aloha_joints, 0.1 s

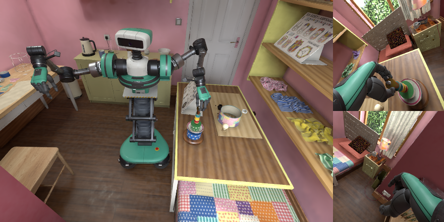R joints 39 76 13 105 89 -100 15, 416 -411 1209, 0 17 -99, 100 10 1, 39, tips 15 10 125, 15 83 126, 6 44 74, -10 40 66, -21 39 59. L joints 52 128 -44 135 90 -50 43, 353 422 1073, -1 1 -100, -96 -30 1, 24, tips 16 -28 124, 24 -67 126, 5 -67 125, -10 -40 63, -21 -39 57. Torso joints 271. Base. Camera 1147 172 1705, -77 4 -64, 2 100 3
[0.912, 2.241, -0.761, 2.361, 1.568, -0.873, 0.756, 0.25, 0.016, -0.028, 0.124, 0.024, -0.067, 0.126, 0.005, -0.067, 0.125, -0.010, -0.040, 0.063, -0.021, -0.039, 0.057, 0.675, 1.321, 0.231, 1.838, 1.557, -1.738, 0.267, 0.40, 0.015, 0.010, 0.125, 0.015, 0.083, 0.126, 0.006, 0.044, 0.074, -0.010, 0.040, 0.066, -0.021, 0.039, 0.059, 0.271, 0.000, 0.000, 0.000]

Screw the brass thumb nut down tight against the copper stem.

[1.001, 2.216, -0.855, 2.305, 1.739, -0.821, 0.352, 0.09, 0.016, -0.049, 0.117, 0.023, -0.055, 0.121, 0.006, -0.057, 0.122, -0.010, -0.040, 0.060, -0.020, -0.040, 0.054, 0.676, 1.321, 0.230, 1.838, 1.557, -1.737, 0.267, 0.40, 0.015, 0.010, 0.125, 0.015, 0.084, 0.126, 0.006, 0.044, 0.074, -0.010, 0.040, 0.066, -0.021, 0.039, 0.059, 0.271, 0.000, 0.000, 0.000]
